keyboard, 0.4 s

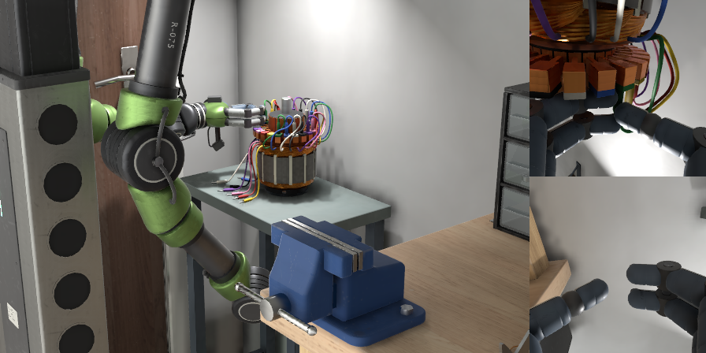R 191 673 1458, 77 0 64, -64 -1 77, 14, tips 0 -16 130, 12 15 131, -12 15 131. L -1 503 1959, 100 -2 -2, 2 1 100, 0, tips 0 6 128, 12 -9 132, -12 -4 130. Base. Camera 672, 0 32 95, 100 1 0

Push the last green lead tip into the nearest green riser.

L> d1 r4 w1 z4 thumb 0 30 20 index 0 -26 15 middle 0 -26 13
